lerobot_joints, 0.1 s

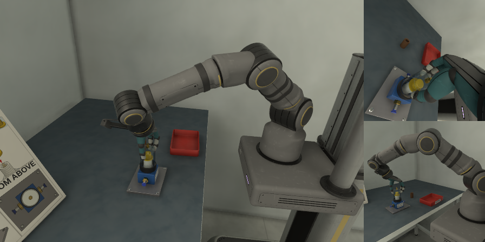R joints -43 46 -27 71 -10 89 129, 491 123 962, 1 0 -100, -27 -96 -1, 39, tips 11 12 104, 18 63 105, 3 63 105. Torso joints 559. Base. Camera 362 699 1371, 5 -89 -46, -100 -8 5
{"j1.pos": -43.4, "j2.pos": 45.8, "j3.pos": -26.6, "j4.pos": 71.4, "j5.pos": -10.2, "j6.pos": 88.7, "j7.pos": 128.5, "grip.pos": 48, "thumb_x.pos": 11.4, "thumb_y.pos": 11.6, "thumb_z.pos": 104.3, "index_x.pos": 17.6, "index_y.pos": 63.5, "index_z.pos": 105.4, "middle_x.pos": 2.9, "middle_y.pos": 63.0, "middle_z.pos": 105.4, "t1.pos": 559.2, "forward.pos": 0.0, "left.pos": 0.0, "turn_left.pos": 0.0}

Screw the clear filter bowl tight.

{"j1.pos": -40.3, "j2.pos": 51.2, "j3.pos": -27.1, "j4.pos": 62.5, "j5.pos": -4.1, "j6.pos": 97.6, "j7.pos": 136.5, "grip.pos": 50, "thumb_x.pos": 12.8, "thumb_y.pos": 11.3, "thumb_z.pos": 104.3, "index_x.pos": 17.6, "index_y.pos": 65.4, "index_z.pos": 105.4, "middle_x.pos": 2.7, "middle_y.pos": 63.7, "middle_z.pos": 105.2, "t1.pos": 559.3, "forward.pos": 0.1, "left.pos": 0.0, "turn_left.pos": 0.0}
